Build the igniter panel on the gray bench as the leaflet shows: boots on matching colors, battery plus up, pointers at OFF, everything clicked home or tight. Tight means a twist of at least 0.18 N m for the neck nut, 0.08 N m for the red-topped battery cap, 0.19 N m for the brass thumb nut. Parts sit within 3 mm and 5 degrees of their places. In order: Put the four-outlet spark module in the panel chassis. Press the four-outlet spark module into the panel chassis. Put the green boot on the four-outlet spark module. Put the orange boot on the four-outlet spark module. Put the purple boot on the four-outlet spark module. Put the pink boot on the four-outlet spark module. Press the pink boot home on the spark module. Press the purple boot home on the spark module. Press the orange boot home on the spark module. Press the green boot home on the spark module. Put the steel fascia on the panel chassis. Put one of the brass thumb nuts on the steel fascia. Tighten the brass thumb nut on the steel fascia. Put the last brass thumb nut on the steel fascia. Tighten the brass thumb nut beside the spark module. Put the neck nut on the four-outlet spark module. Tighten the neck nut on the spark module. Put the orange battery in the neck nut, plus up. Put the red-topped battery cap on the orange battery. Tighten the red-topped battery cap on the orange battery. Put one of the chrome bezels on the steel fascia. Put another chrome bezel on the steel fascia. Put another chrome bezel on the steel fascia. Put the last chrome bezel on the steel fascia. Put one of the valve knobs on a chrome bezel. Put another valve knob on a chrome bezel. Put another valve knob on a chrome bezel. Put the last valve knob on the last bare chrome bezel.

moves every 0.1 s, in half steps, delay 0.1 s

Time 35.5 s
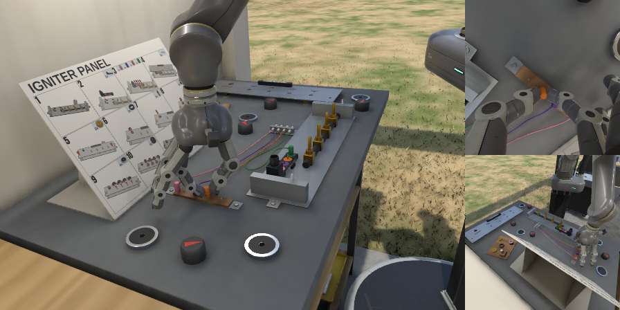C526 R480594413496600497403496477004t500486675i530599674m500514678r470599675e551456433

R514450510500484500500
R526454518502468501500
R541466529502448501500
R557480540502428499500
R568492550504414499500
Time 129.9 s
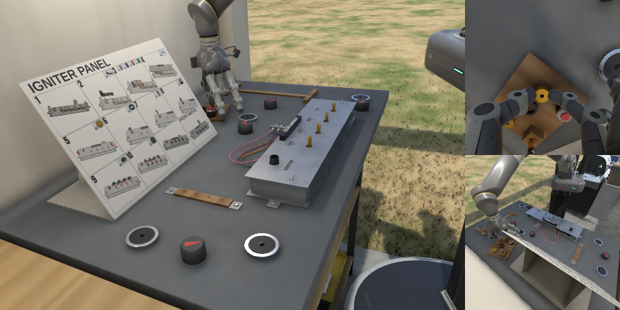C526 R479594538500600500548500412016t500478674i530604672m500518676r470604672e553476495

R524458491i500493503r500496502
R545466484i500494502
R570480477e547432504
R593488470r500499500
R607490466
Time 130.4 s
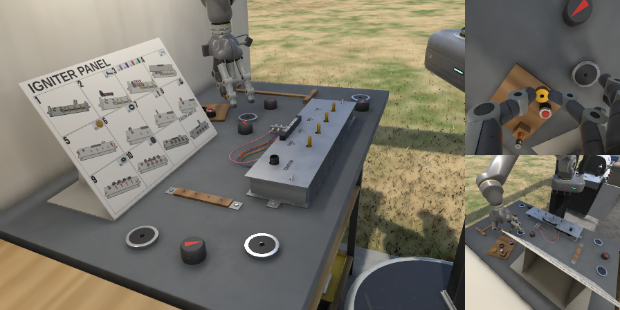C526 R492585534500600501548501412016t500478674i530594676m500518676r470598675e561462493

R610490462r500498501
R610490462r500497501
R612492463
R612492463
R612492463
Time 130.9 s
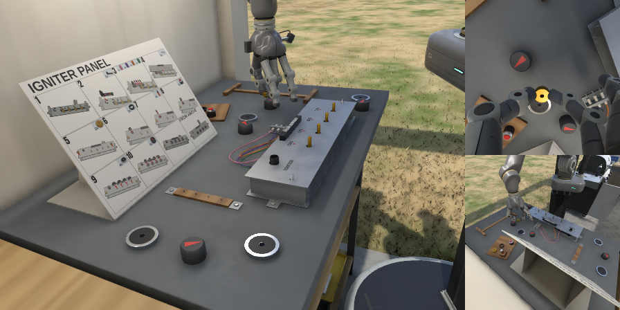C526 R522583524500600501548501412016t500478674i530594676m500518676r470594676e578442489

R612492463e565456486
R610492462
R609492464
R607492464
R598494467
